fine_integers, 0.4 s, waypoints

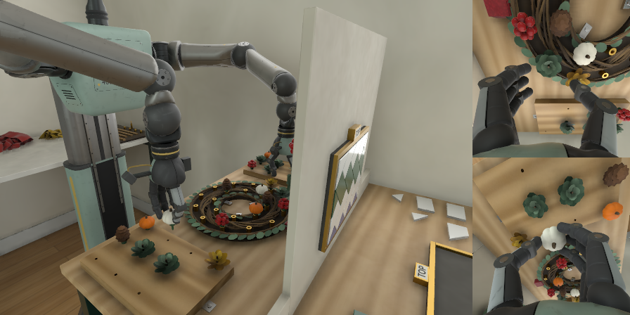R 525 -196 127, 0 0 -100, -94 34 0, 36, tips 0 -23 143, 23 18 145, 0 30 147, -23 19 145. L 641 234 88, 1 0 -100, -99 16 -1, 68, tips 0 40 144, 23 -40 146, 0 -46 146, -23 -39 146. Base. Camera 946 -581 470, -49 80 -34, 85 52 0
52534,-19605,12664,18093,-25676,-11,3606,0,-2333,14344,2303,1808,14483,0,3042,14728,-2303,1895,14514,64093,23450,8822,-20289,23951,-115,6808,0,4025,14436,2303,-4008,14620,0,-4553,14650,-2303,-3921,14626,0,0,0

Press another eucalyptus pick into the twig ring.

50295,-4806,12671,18101,-25677,-54,2139,0,201,13320,2303,1009,14244,0,331,13922,-2303,863,14193,61849,36676,10440,-15148,27520,-156,6702,0,4231,14513,2303,-4105,14687,0,-4123,14659,-2303,-4122,14620,-10,-8,1
